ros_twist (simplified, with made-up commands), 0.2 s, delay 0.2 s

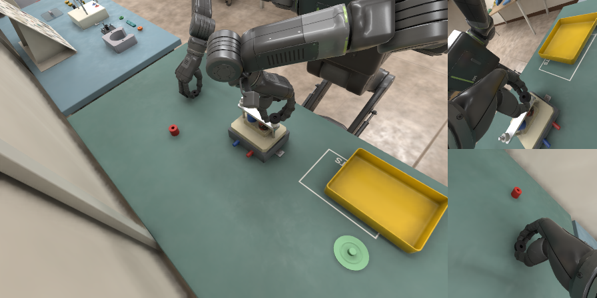R 472 -315 15, 0 0 -100, 100 -1 0, 21, tips 14 27 124, 23 63 125, 6 64 125, -11 43 56, -22 42 51. L 470 55 147, 0 0 -100, 87 -50 0, 23, tips 14 -27 124, 24 -65 125, 6 -64 125, -10 -42 56, -22 -41 51. Base. Camera 795 287 606, -31 -47 -83, -71 69 -13

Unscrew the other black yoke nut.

right_twist: {linear: {x: 0.000, y: 0.000, z: 0.000}, angular: {x: 0.00, y: 0.00, z: 0.00}}
right_gripper: {position: 0.007}
right_thumb: {thumb_x: 0.000, thumb_y: 0.000, thumb_z: 0.000}
right_index: {index_x: 0.000, index_y: 0.000, index_z: 0.000}
right_middle: {middle_x: 0.000, middle_y: 0.000, middle_z: 0.000}
right_ring: {ring_x: 0.000, ring_y: 0.000, ring_z: 0.000}
right_little: {little_x: 0.000, little_y: 0.000, little_z: 0.000}
left_twist: {linear: {x: -0.002, y: 0.000, z: 0.001}, angular: {x: 0.02, y: 0.00, z: 2.03}}
left_gripper: {position: 0.008}
left_thumb: {thumb_x: 0.000, thumb_y: 0.000, thumb_z: 0.000}
left_index: {index_x: 0.000, index_y: 0.000, index_z: 0.000}
left_middle: {middle_x: 0.000, middle_y: 0.000, middle_z: 0.000}
left_ring: {ring_x: 0.000, ring_y: 0.000, ring_z: 0.000}
left_little: {little_x: 0.000, little_y: 0.000, little_z: 0.000}
cmd_vel: {linear: {x: 0.000, y: 0.000}, angular: {z: 0.00}}
